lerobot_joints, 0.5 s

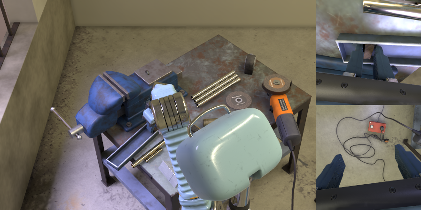R joints -47 32 -9 55 -11 106 37, 451 21 775, 0 0 -100, 0 100 0, 94. L joints 41 2 -20 111 -28 37 48, 237 643 484, 0 29 -96, -100 0 0, 22. Torso joints 132. Camera -528 -399 1916, 42 56 -72, 76 -65 -6
{"right_j1.pos": -46.8, "right_j2.pos": 32.2, "right_j3.pos": -8.6, "right_j4.pos": 54.9, "right_j5.pos": -11.3, "right_j6.pos": 105.8, "right_j7.pos": 37.1, "right_grip.pos": 100, "left_j1.pos": 40.6, "left_j2.pos": 2.4, "left_j3.pos": -20.2, "left_j4.pos": 111.4, "left_j5.pos": -28.4, "left_j6.pos": 36.5, "left_j7.pos": 47.9, "left_grip.pos": 24, "t1.pos": 132.4}

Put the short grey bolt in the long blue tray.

{"right_j1.pos": -46.8, "right_j2.pos": 32.2, "right_j3.pos": -8.6, "right_j4.pos": 54.9, "right_j5.pos": -11.3, "right_j6.pos": 105.8, "right_j7.pos": 37.1, "right_grip.pos": 100, "left_j1.pos": 38.3, "left_j2.pos": -3.5, "left_j3.pos": -18.8, "left_j4.pos": 101.3, "left_j5.pos": -23.9, "left_j6.pos": 51.8, "left_j7.pos": 37.4, "left_grip.pos": 24, "t1.pos": 132.4}
